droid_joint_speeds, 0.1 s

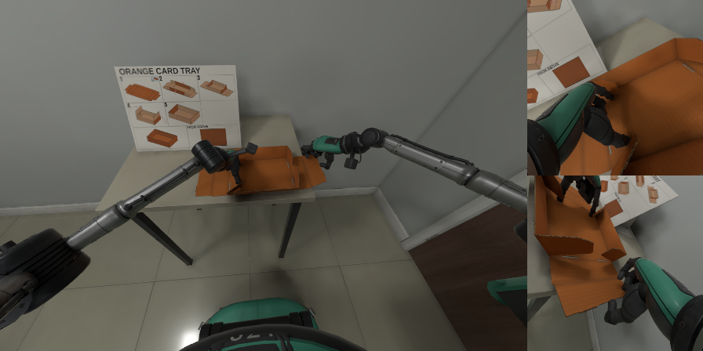R joints 59 61 -66 88 98 -36 -41, 577 -248 25, 18 9 -98, 63 75 19, 28, tips 15 17 107, 16 76 107, 6 43 74, -10 41 66, -22 39 59. L joints 51 29 -59 97 26 -68 65, 556 29 15, 1 -24 -97, -100 -4 0, 57, tips 14 2 124, 15 -95 126, 7 -45 65, -10 -42 58, -22 -41 52. Torso joints 242. Camera 135 -9 491, 64 -8 -76, -10 -99 1

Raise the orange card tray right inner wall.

[0.09, 0.04, 0.00, 0.16, -0.14, -0.06, 0.25, 0.72, 0.000, 0.000, 0.000, 0.000, 0.000, 0.000, 0.000, 0.000, 0.000, 0.000, 0.000, 0.000, 0.000, 0.000, 0.000, 0.00, 0.00, 0.00, 0.00, 0.00, 0.00, 0.00, 0.56, 0.000, 0.000, 0.000, 0.000, 0.000, 0.000, 0.000, 0.000, 0.000, 0.000, 0.000, 0.000, 0.000, 0.000, 0.000, 0.000]
